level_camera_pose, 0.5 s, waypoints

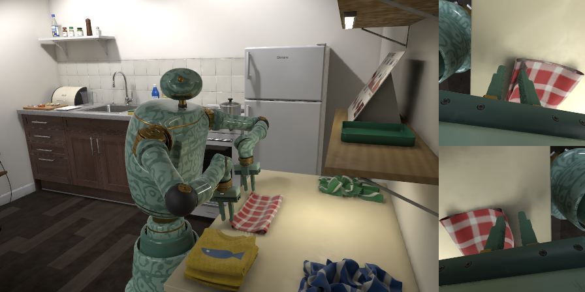R 20 592 1092, 11 99 -4, -93 12 35, 23. L 129 592 1365, 12 99 -5, 93 -13 -35, 24. Base. Camera 1392, -1 27 96, 100 2 0
R505648523511599496407512535023 L532648591512599495593487465024 B500500500

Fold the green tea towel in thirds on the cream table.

R501636524493600503407493535038 L529636593494600502593506465040
